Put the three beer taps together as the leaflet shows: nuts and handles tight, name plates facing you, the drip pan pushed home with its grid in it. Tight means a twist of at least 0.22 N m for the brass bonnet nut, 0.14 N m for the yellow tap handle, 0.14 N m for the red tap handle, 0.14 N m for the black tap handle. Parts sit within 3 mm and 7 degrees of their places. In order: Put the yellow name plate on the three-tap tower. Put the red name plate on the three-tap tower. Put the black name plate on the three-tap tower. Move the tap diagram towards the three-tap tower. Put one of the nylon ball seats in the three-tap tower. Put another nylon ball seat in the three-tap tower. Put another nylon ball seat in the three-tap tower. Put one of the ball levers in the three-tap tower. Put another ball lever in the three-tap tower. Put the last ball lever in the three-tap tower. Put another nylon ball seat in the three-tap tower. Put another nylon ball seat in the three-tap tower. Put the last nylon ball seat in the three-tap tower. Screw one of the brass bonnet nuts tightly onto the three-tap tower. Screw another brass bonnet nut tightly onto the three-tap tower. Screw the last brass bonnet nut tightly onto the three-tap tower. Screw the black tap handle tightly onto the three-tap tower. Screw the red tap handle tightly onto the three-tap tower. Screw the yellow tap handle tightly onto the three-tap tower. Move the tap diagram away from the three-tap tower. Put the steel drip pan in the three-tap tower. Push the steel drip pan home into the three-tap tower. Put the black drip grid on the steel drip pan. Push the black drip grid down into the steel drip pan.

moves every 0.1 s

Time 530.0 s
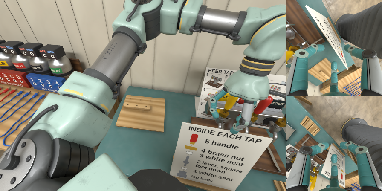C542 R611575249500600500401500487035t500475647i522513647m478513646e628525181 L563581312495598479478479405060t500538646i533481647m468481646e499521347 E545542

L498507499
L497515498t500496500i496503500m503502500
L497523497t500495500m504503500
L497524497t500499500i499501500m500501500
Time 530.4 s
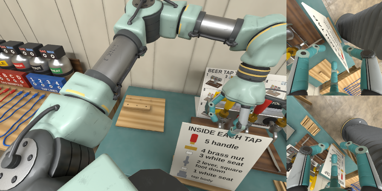C542 R611575249500600500401500487035t500475647i522513647m478513646e628526181 L563586312495598479478479405053t500534646i530483647m470483646e499523347 E545542

L497523496t500493498i491505497m509505497
L497521496t500499500i499501500m501500500
L497519496t500494499i492505498m508504498
L498517496t500502501i503498501m498499501
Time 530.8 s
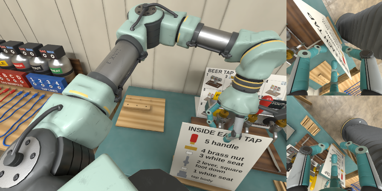C542 R611575249500600500401500487035t500475647i522513647m478513646e628525181 L563593310495598479478479405043t500531646i525486646m475485645e500527349 E545542

L498512497m498499501
hold
hold
Lt500496500i497502500m503502500
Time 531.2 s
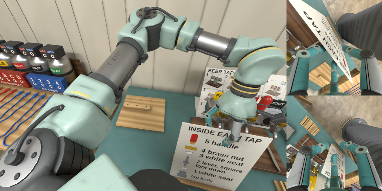C542 R611575249500600500401500487035t500475647i522513647m478513646e628525181 L563595310495598480478479405049t500533646i528484646m472484646e501529349 E545542

hold
Lt500496500i496502500m504502500
Lt500496500i496502500m504502500
Lt500496500i496502500m503502500
